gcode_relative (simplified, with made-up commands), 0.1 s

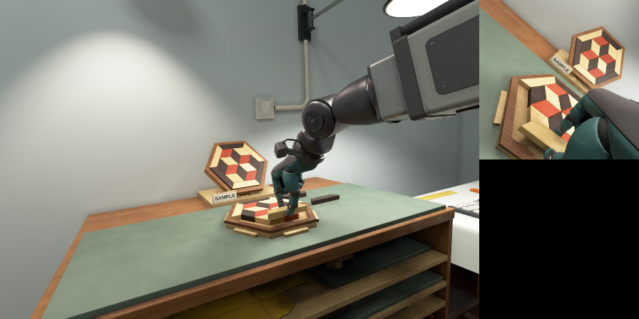R 657 -29 894, 5 -1 -100, 98 -21 5, 1, tips 15 32 122, 16 63 122, 7 33 70, -8 28 65, -17 31 56. Base. Camera 269 353 1077, 82 -56 -13, -57 -82 -6

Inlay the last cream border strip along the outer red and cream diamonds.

G91 G1 X-0.2 Y-0.3 Z-0.8 A0.0 B0.0 C0.0 S0.0
